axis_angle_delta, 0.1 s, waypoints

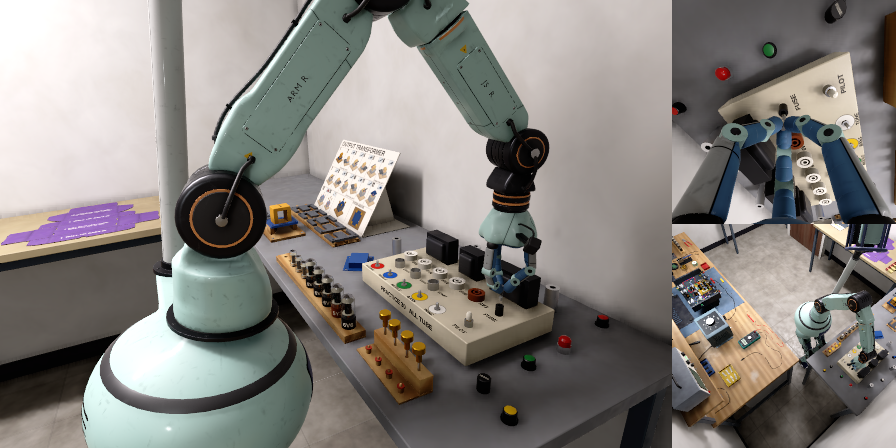R 445 -92 121, -1 1 -100, -59 81 1, 2, tips 0 -10 146, 8 4 146, -6 4 146. Base. Camera -104 -574 493, 39 86 -33, 90 -43 -5

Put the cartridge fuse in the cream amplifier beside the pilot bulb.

position: 0.1 -0.1 -0.3; rotation: -0.80 -0.59 0.15 0.4; gripper: 0.0; thumb: 0.0 0.5 -0.2; index: -0.6 -0.4 -0.4; middle: 0.6 -0.3 -0.4
base: 0.0 0.0 0.0
